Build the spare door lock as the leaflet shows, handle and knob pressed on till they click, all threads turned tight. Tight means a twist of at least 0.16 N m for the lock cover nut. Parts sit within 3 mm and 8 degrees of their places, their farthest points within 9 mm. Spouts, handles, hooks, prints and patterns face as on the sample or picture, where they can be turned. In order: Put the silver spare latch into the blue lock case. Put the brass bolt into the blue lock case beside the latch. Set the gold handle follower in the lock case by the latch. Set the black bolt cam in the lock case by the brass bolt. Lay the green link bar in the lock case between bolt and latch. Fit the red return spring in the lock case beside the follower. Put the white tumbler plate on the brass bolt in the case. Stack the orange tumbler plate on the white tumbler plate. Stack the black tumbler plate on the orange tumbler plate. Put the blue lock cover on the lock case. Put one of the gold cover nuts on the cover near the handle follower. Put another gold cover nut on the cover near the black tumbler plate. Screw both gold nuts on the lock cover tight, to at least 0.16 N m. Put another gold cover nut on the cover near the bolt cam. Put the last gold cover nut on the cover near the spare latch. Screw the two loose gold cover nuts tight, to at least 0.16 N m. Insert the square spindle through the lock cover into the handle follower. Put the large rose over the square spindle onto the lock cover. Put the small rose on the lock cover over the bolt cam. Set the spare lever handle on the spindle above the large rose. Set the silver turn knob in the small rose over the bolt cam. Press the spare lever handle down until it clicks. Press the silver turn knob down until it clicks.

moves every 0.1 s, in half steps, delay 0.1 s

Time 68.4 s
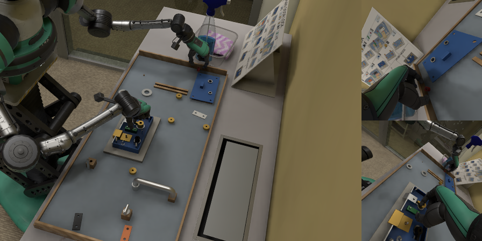C546 R477752489497600500528501596010t515529625i515564626m506543574r490541565l478540559e409708415 L541759589505599517404500526020t515477624i516429626m506457574r490460566l479461559e433724602

R498498501 L502520499t500496500i500506500
L500514500t500496500i500506500
Lt500496500i500506500
Lt500496500i500507500
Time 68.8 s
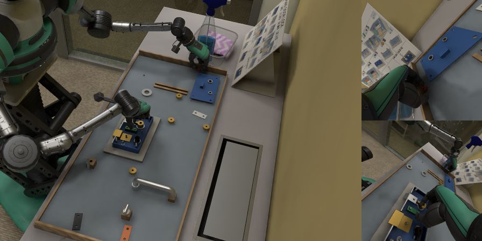C546 R476752489497600500528501596010t515529625i515564626m506543574r490541565l478540559e409708415 L541763589505599517403500526013t515474624i516435626m506457574r490460566l479461559e433725601

Lt500496500i501507500
Lt500496500i501507500
Lt500495500i501507500
Lt499500500
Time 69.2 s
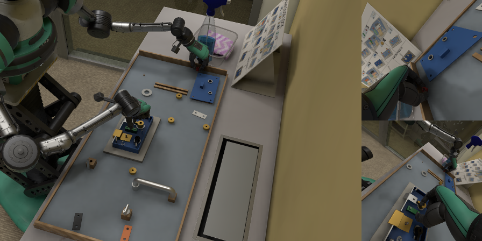C546 R476752489497600500528501596010t515529625i515564626m506543574r490541565l478540559e409708415 L541763589505599517403500526004t515469624i516443626m506457574r490460566l479461559e433725601

Lt500495498i501506497
Lt501490497i501510496m500500497r500499498l500500498
Lt502486496i502511495r500500497
Lm500500497r500500497l501500497
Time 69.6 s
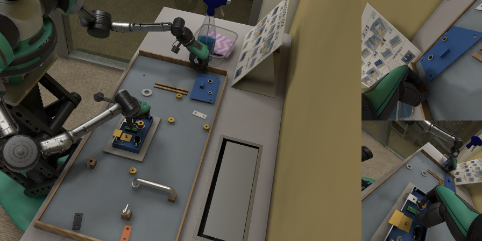C546 R476752489497600500528501596010t515529625i515564626m506543574r490541565l478540559e409708415 L541763589505599517403500526003t515469624i516446626m506456572r490460564l479461558e433725601

Lm500500497r500500497
Lm500500497r500500497l501499498
R499498498 L500496500m500500497r500500497l500500498
R499488492500504500500 L499482498
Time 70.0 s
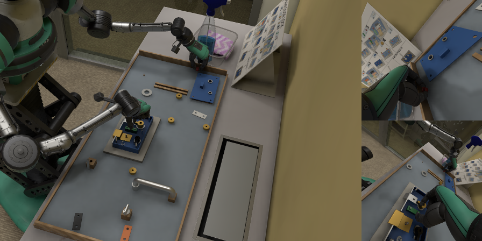C546 R476752489497600500528501596010t515529625i515564626m506543574r490541565l478540559e409708415 L541763589505599517403500526002t515468624i517446625m506456568r490460561l479460555e433725601

R498476477500512500500 L495464493500504500500m500500497r500499497l500500498
R494468449500528500500 L482446468500516500500
R488466421500542500500 L465438440500530500500m500500497r500499498l500499498
R484468404502550499500 L453448417500542500500
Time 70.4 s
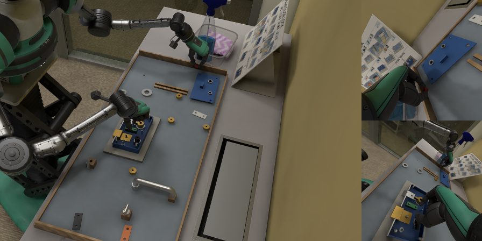C546 R476747482497600500541501591010t515529625i515564626m506543574r490541566l478540559e405706411 L539755585506598516406500533002t515468624i517446625m506456565r490459558l479460553e433724603

R484472397501554497500 L446464405501550502500
R485478395499556498500 L442476400499552503500i501511496m500499499r500499499l500499499
R485482395497556499500 L442484400499552503500
R486484397498554501500 L441490398498554501500e498508490
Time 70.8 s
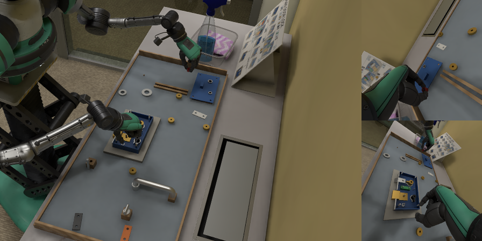C546 R473742463499600501570500572010t515529625i515564626m506543574r490541566l478540559e389699399 L530748568511598514420500560002t515468624i517446625m506456563r490459557l478459552e431724605

R486488403500552500500 L443492397498554501500t502488497r499499499l500499500
R489498417499544498500 L442496395498554501500
R491506435497534499500 L443496397498554501500
R494512462498520501500 L441498398499554503500
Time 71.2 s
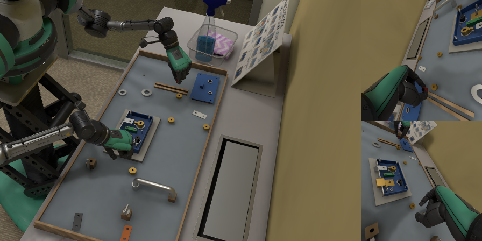C546 R470740442500600501592500539010t515529625i515564626m506543574r490541566l478540559e374690393 L516746543516598509452500588002t515468624i516445626m507455563r490458556l478458551e431725603

R496514484500510500500 L444500399501554502500
L444502399500554500500
R500504500 L443502397498552501500e523508453
R500500500 L442500400498552501500e525506446
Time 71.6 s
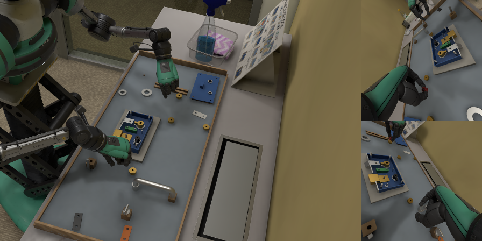C546 R469742438500600501595500532010t515529625i515564626m506543574r490541566l478540559e371688392 L505746522518598503490499599002t515468624i516445626m507455563r490457556l478458551e436726597

L444502399498552501500e528502443
L445502401498552501500e529500440
L448504404499550503500
L454506417500544500500
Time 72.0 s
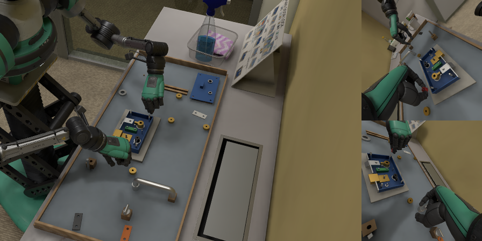C546 R469742438500600500595500532010t515529625i515564626m506543574r490541566l478540559e371688392 L494747503517598497523499597002t515468624i516445626m507455563r490457556l478458551e441726585

L463508433500536500500
L473514457498524501500
L485518476498512501500
L494522489
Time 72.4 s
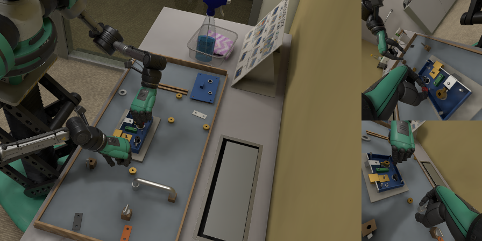C546 R469742438500600500595500532010t515529625i515564626m506543574r490541566l478540559e371688392 L486749488516598493548499588002t515468624i516445626m507455563r490457556l478458551e446725575

L499522498500502500500
L500514500
hold
hold
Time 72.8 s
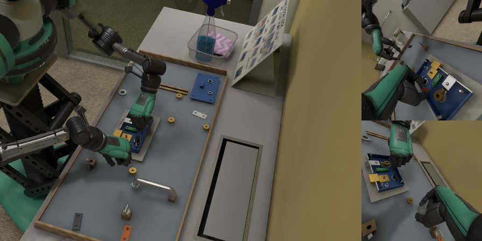C546 R469742438500600500595500533010t515529625i515564626m506543574r490541566l478540559e371688392 L485753487515599492550499587002t515468624i516445626m507455563r490457556l478458551e445726574

hold
L501500502499500496500
L501502502497500492500
L501504502
L500504500
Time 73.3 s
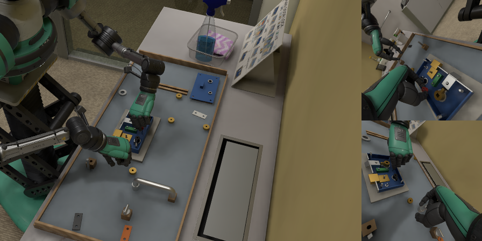C546 R469742438500600500595500533010t515529625i515564626m506543574r490541566l478540559e371688392 L486753487518598491550499587002t515468624i516445626m507455563r490457556l478458551e444726575

L501504497
L501504497
L500508500
L500512500
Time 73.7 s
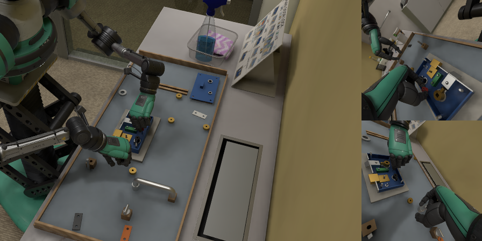C546 R469742438500600500595500533010t515529625i515564626m506543574r490541566l478540559e371688392 L486754487519598491550499587002t515468624i516445626m507455563r490457556l478458551e444727575

L500516500
L498516501
L499516503
L499514503
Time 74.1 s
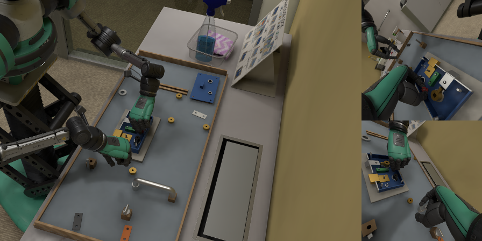C546 R469742438500600500595500533010t515529625i515564626m506543574r490541566l478540559e371688392 L486758487518598491550499587002t515468624i516445626m507455563r490457556l478458551e443727575

hold
L500502500
hold
hold
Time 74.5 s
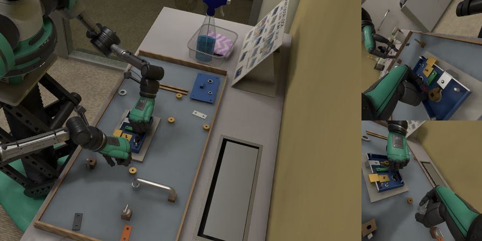C546 R469742438500600500595500533010t515529625i515564626m506543574r490541566l478540559e371688392 L486759487518598491550499587002t515468624i516445626m507455563r490457556l478458551e442728576

Lt502491497i501509497
Lt501497499i501503499
Lt500501500i500499500
Lt500501500i500499500
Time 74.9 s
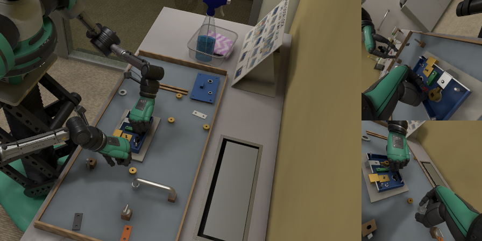C546 R469742438500600500595500533010t515529625i515564626m506543574r490541566l478540559e371688392 L486759487518598491550499587003t516468624i516445626m507455563r490457556l478458551e443728576

Lt500502500i500498500
Lt500502500i500498500
Lt500504500i499494500m500500502r500501501l500501501
Lt500502500i499494500m500501505r501503503l500500503
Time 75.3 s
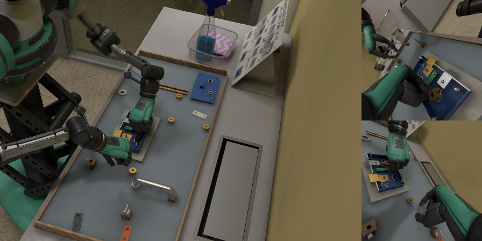C546 R469742438500600500595500533010t515529625i515564626m506543574r490541566l478540559e371688392 L486759487519598491550499587007t515471624i516442626m507455563r490458556l478458551e443728576

Lt499500500m500501504r500502506l500501504
Lt500498500m500501507r500501505l501502506
Lt500498500l501502503
Lm500500505r500500502l501500502
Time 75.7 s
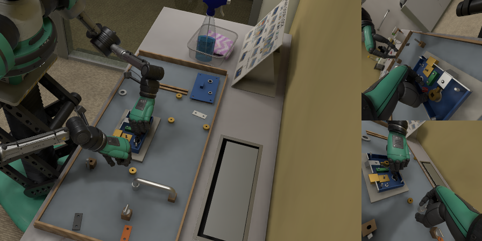C546 R469742438500600500595500533010t515529625i515564626m506543574r490541566l478540559e371688392 L486759487519598491550499587009t515471624i516437626m507457570r490460562l478460557e443728576

L500498500r500500502l500500502
L500488500r500500502l501501502
L500474500m500500501r500500502l500500501
L500462500r500500502l501500501
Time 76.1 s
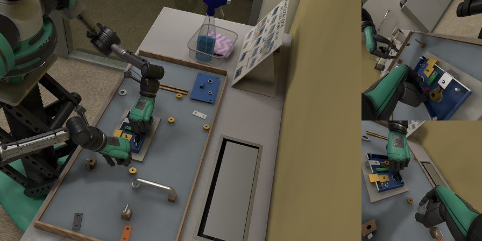C546 R469742438500600500595500533010t515529625i515564626m506543574r490541566l478540559e371688392 L486758487519598491550499587009t515470624i516436626m507457573r490460564l479461559e443727575

L500456500
L500464500
L500476500
hold
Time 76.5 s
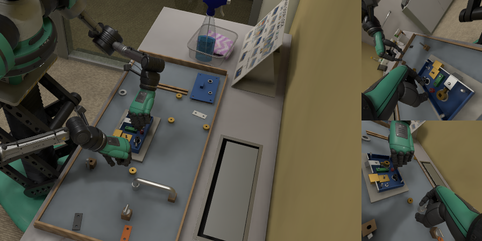C546 R469742438500600500595500533010t515529625i515564626m506543574r490541566l478540559e371688392 L486750487519598491550499587009t515470624i516436626m507457574r490460566l479461560e445726575

L500496500
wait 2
Lt500501500i500498500
Lt500509502i499488502
Lt499524502i498473501
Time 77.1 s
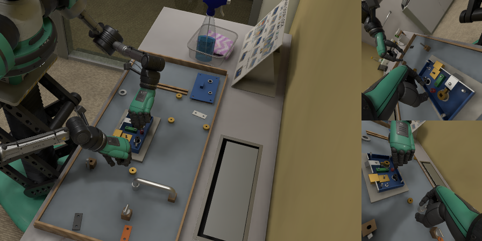C546 R469742438500600500595500533010t515529625i515564626m506543574r490541566l478540559e371688392 L486749487518598491550499587010t515471624i516435626m507457574r490460566l479461560e445726575

Lt500535499i500465498
Lt500532497i501472496
hold
hold
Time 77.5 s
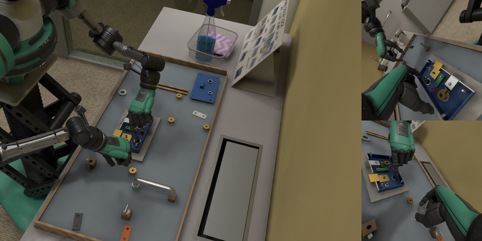C546 R469742438500600500595500533010t515529625i515564626m506543574r490541566l478540559e371688392 L486749487518598491550499587066t515508624i515397625m507457574r490460566l479461560e445726575

hold
hold
R497494492 L506500504500488500500t500490501i499505501
R495488481 L514502508501476502500t500485501i499510501
R490490461 L524502514501456504500t500485498i500512501
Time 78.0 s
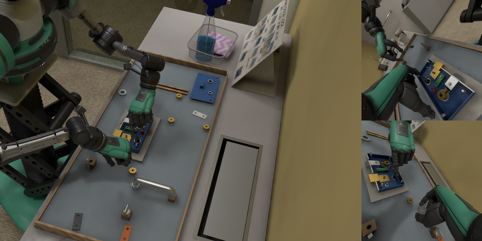C546 R469742438500600500595500533010t515529625i515564626m506543574r490541566l478540559e371688392 L486749487519598492547499588068t515510624i515396624m507457574r490460566l479461560e445726575

R486496443 L535504519501440504500t500489493i500513494e474516512
R484500444 L540504522499432504500t500488485i500512488e471518508
R487502454 L541504523499430504500t501490485i501512483e472516506
R493506469 L543504525501428502500t501490490i501510489e477514500
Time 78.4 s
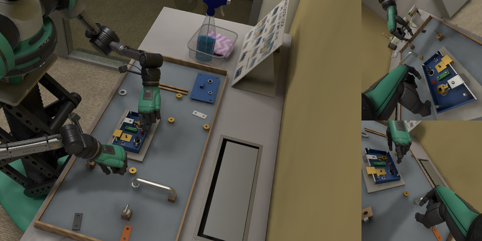C546 R466741428500600501595500533010t515529625i515564626m506543574r490541566l478540559e366681391 L493750491517599499510499599039t515490617i515415619m507457574r490460566l479461560e441728577

R496510484 L545506524501428502500t501496496i502510495
R498508494 L545506524499428503500t500497499i500503499
L543504525497428503500t500497499i500501499
L542504523497428503500i500502499m500500499r500500499l500500499
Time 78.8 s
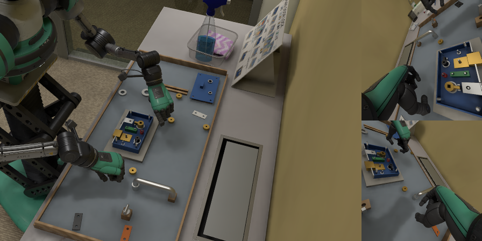C546 R465742424500600501595500533010t515529625i515564626m506543574r490541566l478540559e364679391 L502751497513599506459499591025t516482607i517427608m507457574r490460566l479461560e436731576

L543506525499428503500t500499500m499500500r500499500l500501500e496502478
L543506525499428503500t500501500i500501500e509496484
L543504525499428503500t500498499i500502499m500500499r500500499l500500499e519490487
L543506525496428501500t500499500i500500501m500500501r500500501l500499500e525488487
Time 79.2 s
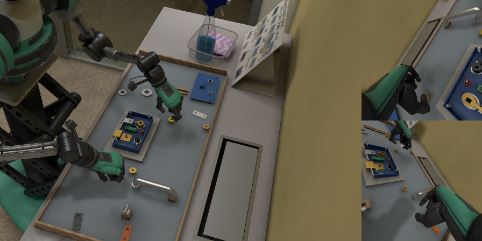C546 R465742424500600500595500533010t515529625i515564626m506543574r490541566l478540559e364679391 L511752502506599509419499559022t516480606i517429607m506457574r490460566l479461560e435732572

L543504525496428499500t500498500i500503500m501500500r500501500e532482488
L544506527496428501500t501499501i500500501m500500501r500500501l500500501e536478487
L544504527496428501500i500499500e544470486
L544506527497428499500e544468482
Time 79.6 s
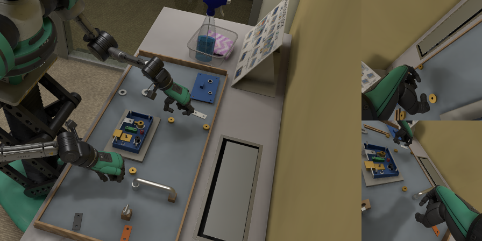C546 R465742424500600500595500533010t515529625i515564626m506543574r490541566l478540559e364679391 L520754507500600507401499510019t516478606i517431608m506457574r490460566l479461560e441729570

L544506527497428497500e543466478
L541504525497428497500e534470464
L542504527497428497500
L542506527497430497500
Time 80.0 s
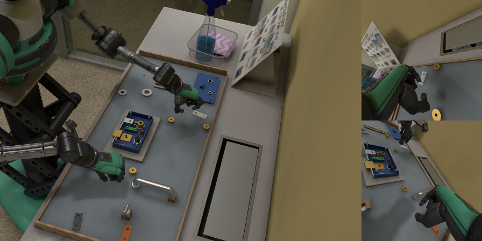C546 R465742424500600500595500533010t515529625i515564626m506543574r490541566l478540559e364679391 L529755513498600504409500459020t517477607i517429608m506457574r490460566l478461560e450722565

L541506525497432497500
L536508523497438497500
L530510519499448496500
L522516513501462497500
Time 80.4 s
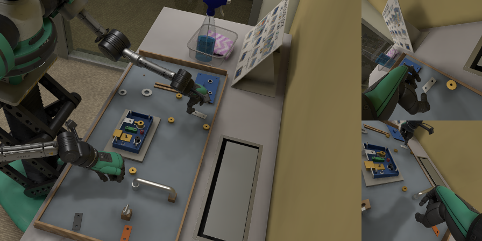C546 R465742424500600500595500533010t515529625i515564626m506543574r490541566l478540559e364679391 L536756518499600500435499424020t517477607i517429608m506457574r490460566l478461560e455714552

L514518508499476498500e518466479
L506522504499488498500e511482494
L501520504e506494500
L498514501e503500501
